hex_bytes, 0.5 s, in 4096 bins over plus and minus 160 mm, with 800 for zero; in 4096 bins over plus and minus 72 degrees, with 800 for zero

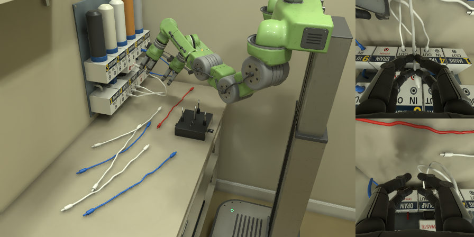R -49 749 1558, -48 86 15, -30 0 -95, 12, tips 19 -14 146, 18 14 147, -18 13 147, -18 -13 146. L -155 660 1497, -48 87 15, -30 0 -95, 0, tips 19 6 147, 18 -8 148, -18 -6 147, -18 9 147. Base. Camera 1691, 0 54 84, 100 -1 0

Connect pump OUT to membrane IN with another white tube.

804801803800800800E7D800800800800800800800800800800800800715752854800800800FFF800800800800800800800800800800800800800800800
